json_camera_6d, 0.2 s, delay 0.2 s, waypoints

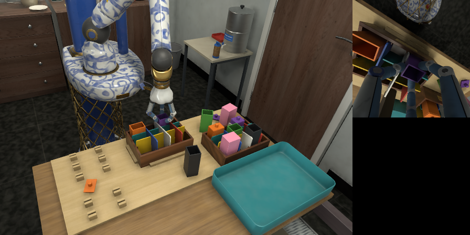R -60 -1 1049, -4 79 61, 87 -27 41, 34, tips 0 -22 145, 22 13 146, -23 13 146. Base. Camera 758, 6 -79 -61
{"arm": {"position": [-0.060, -0.001, 1.049], "rotation": [-0.492, -0.550, 0.675, 0.870, -0.274, 0.410], "gripper": 0.034, "thumb": [0.000, -0.022, 0.145], "index": [0.022, 0.013, 0.146], "middle": [-0.023, 0.013, 0.146]}, "base": [0.000, 0.000, 0.000]}

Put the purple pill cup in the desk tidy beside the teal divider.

{"arm": {"position": [-0.060, 0.003, 1.052], "rotation": [-0.492, -0.542, 0.681, 0.870, -0.272, 0.411], "gripper": 0.018, "thumb": [0.000, -0.013, 0.142], "index": [0.003, 0.006, 0.138], "middle": [-0.004, 0.007, 0.138]}, "base": [0.000, 0.000, 0.000]}
